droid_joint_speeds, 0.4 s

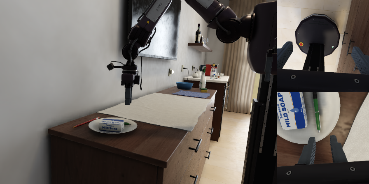R joints -21 136 -46 105 -13 27 6, 294 -585 913, 1 0 -100, -95 -32 0, 27. L joints 133 7 -105 121 -59 32 -153, 305 -38 1054, 0 0 -100, 0 -100 0, 110. Torso joints 739. Camera 1005 -196 1083, -89 -43 -16, -44 90 5

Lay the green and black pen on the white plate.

[0.50, 0.03, -0.10, 0.34, -0.37, -0.11, -0.14, 0.36, 0.00, 0.00, 0.00, -0.01, 0.00, 0.01, -0.01, 0.00, -0.003]
